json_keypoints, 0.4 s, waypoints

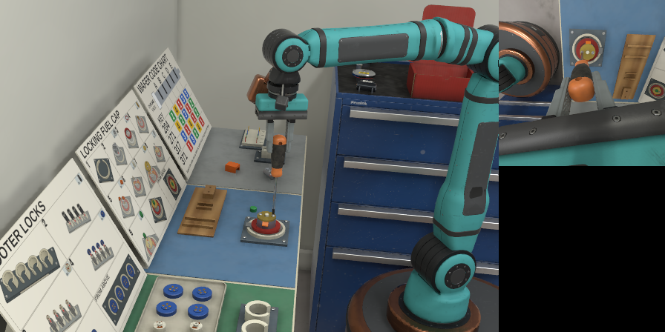R 575 84 1032, 0 1 -100, 100 0 0, 31. Camera 905 1481 1627, -17 -90 -41, -99 16 5
{"arm": {"points": [575.2, 82.1, 1151.8, 549.3, 83.9, 1031.9, 600.4, 83.9, 1031.7]}}

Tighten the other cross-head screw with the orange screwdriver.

{"arm": {"points": [576.5, 83.1, 1151.7, 564.8, 66.2, 1031.7, 586.1, 101.9, 1031.8]}}
